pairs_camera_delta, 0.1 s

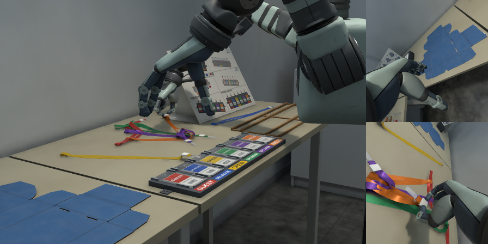R -62 -21 1611, 4 97 24, -77 18 -61, 7, tips 14 24 91, 15 51 92, 5 38 53, -8 36 47. L -7 -20 732, 2 97 24, 98 3 -20, 81, tips 13 10 103, 18 -89 104, 3 -90 105, -11 -90 102. Base. Camera 427, -2 -97 -24

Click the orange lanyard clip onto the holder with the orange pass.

R: position x=+9 y=+3 z=-4 rotation rx=-0.1 ry=-1.9 rz=-0.5 grip=-7 thumb thumb_x=+0 thumb_y=+7 thumb_z=-3 index index_x=+1 index_y=-7 index_z=-3 middle middle_x=+0 middle_y=+0 middle_z=+0 ring ring_x=+0 ring_y=+0 ring_z=+0 | L: position x=+0 y=+0 z=+0 rotation rx=+0.0 ry=+0.0 rz=-0.1 | base forward=+0 left=+0 turn_left=+0.0
